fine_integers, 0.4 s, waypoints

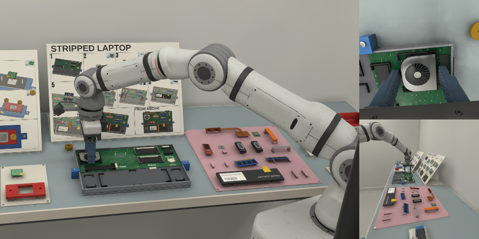R 667 398 30, 0 -1 -100, 97 -26 0, 55. Base. Camera -715 975 923, 75 -47 -46, -49 -87 8
66718,39789,3018,24910,19071,-63,5477,0,0,0

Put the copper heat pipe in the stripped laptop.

66467,35647,6609,25987,17570,-55,5177,-10,0,-1
